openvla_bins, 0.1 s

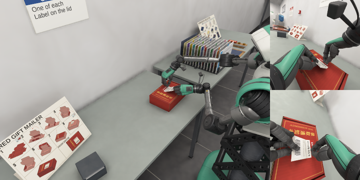R 249 -38 1442, 10 80 59, -95 25 -18, 0, tips 15 41 123, 24 50 125, 6 49 125, -10 41 61, -22 41 55. L 297 -16 1385, -57 3 82, 82 -4 57, 0, tips 8 -42 124, 17 -46 124, 6 -43 74, -10 -40 66, -21 -39 59. Base. Camera 930, -6 -81 -59

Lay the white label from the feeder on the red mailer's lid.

124 132 125 128 128 128 0 128 128 128 128 128 128 128 128 128 128 128 128 128 128 128 128 128 128 128 128 128 0 128 128 128 128 128 128 128 128 128 128 128 128 128 128 128 128 128 128
